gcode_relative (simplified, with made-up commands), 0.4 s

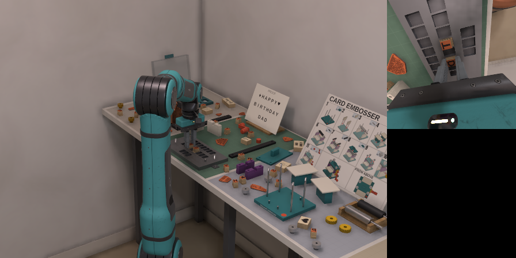R 523 192 830, 0 0 -100, -93 37 0, 19. Camera -1311 -1061 1904, 75 51 -41, 56 -83 0

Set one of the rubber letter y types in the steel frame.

G91 G1 X0.1 Y-0.1 Z0.3 A0.0 B0.0 C0.3 S34.0
